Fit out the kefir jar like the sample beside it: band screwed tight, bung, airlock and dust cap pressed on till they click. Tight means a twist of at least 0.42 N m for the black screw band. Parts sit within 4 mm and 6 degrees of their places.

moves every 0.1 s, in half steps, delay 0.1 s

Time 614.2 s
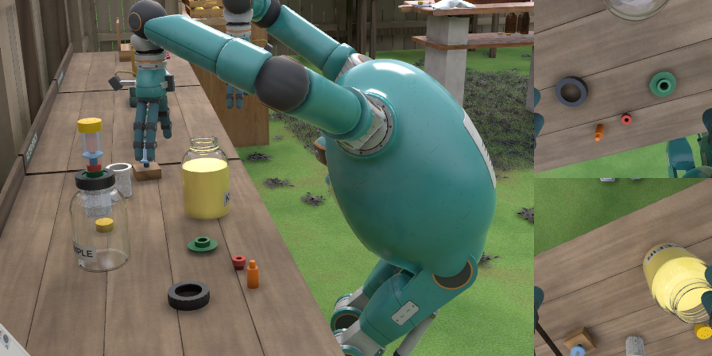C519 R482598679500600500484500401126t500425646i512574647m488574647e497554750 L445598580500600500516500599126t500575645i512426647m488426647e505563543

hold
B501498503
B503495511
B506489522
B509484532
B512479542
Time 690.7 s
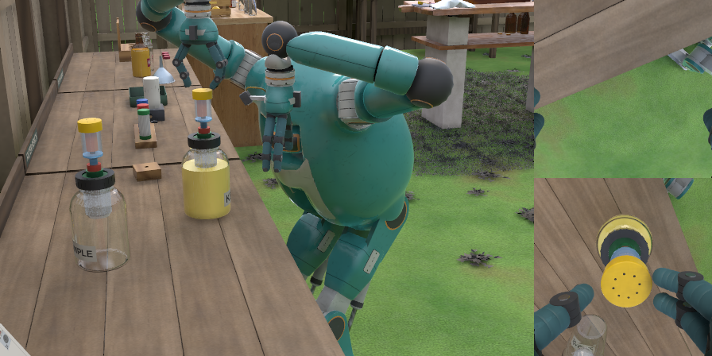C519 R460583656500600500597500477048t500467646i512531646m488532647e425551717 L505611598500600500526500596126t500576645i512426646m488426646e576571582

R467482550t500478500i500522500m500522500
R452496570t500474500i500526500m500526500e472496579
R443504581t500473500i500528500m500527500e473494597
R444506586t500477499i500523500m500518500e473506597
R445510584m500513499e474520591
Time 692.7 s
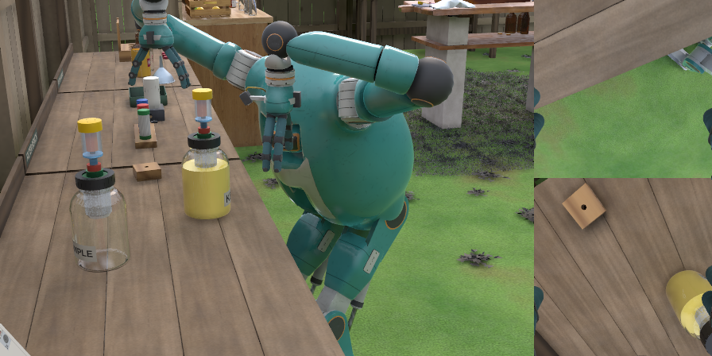C519 R428593703500600500597500477126t500425646i512574647m488574647e414562771 L505611598500600500526500596126t500576645i512426646m488426646e576571582

hold
hold
hold
hold
hold
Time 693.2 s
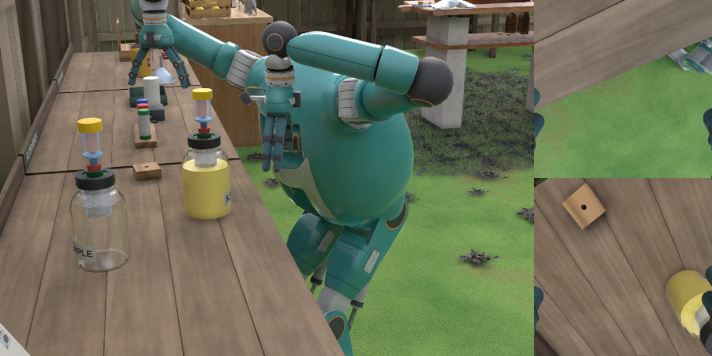C519 R428593703500600500597500477126t500425646i512574647m488574647e414562771 L505611598500600500526500596126t500576645i512426646m488426646e576571582

done
